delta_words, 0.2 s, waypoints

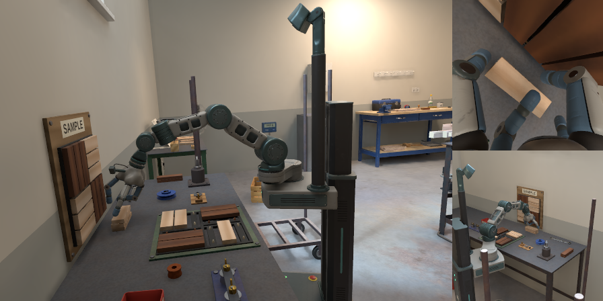R -427 386 1062, -45 89 -7, -16 0 99, 156, tips 0 -87 157, 41 0 158, 0 87 158, 13 0 136. Base. Camera 467, -1 19 98, 100 6 0

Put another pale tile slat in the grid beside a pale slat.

R down 32 away 1 ccw 1 close 1t500500501i500500500m500500500r500500500 B500500500
